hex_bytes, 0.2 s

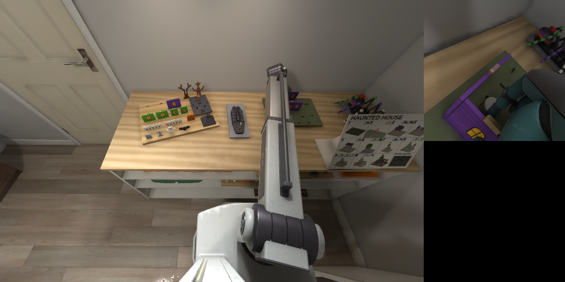R 423 703 781, -6 100 2, 98 5 19, 7, tips 22 26 122, 21 69 122, 6 29 74, -8 26 70, -17 29 63. Base. Head 0 57. Camera 800, 0 84 54, 100 0 0

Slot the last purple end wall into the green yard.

8007F276A800800800ED08008008007FE7F47FA800800800800800800800800800800800800800800
